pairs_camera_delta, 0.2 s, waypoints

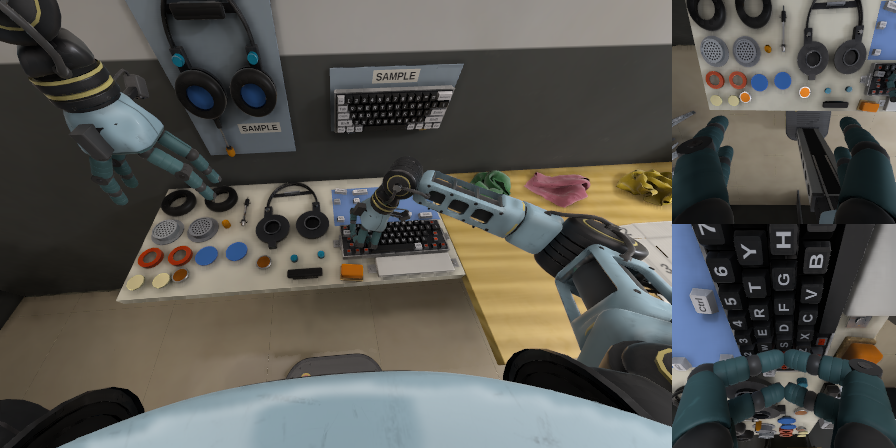R 56 32 611, -35 56 75, 8 82 -57, 0, tips 18 -7 109, 19 7 109, -19 7 109, -19 -7 109. L -265 -59 353, 0 57 82, 100 -6 5, 112, tips 19 66 131, 19 -66 131, -19 -66 131, -19 66 131. Camera 558, 0 -57 -82

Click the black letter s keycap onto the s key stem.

R: position x=+0 y=+4 z=+6 rotation rx=+0.0 ry=+0.1 rz=+0.5 grip=+1 thumb thumb_x=+0 thumb_y=+3 thumb_z=-2 index index_x=+0 index_y=-3 index_z=-2 middle middle_x=+0 middle_y=-3 middle_z=-2 ring ring_x=+0 ring_y=+3 ring_z=-2 | L: position x=+0 y=+0 z=+0 rotation rx=+0.0 ry=-0.1 rz=-0.2
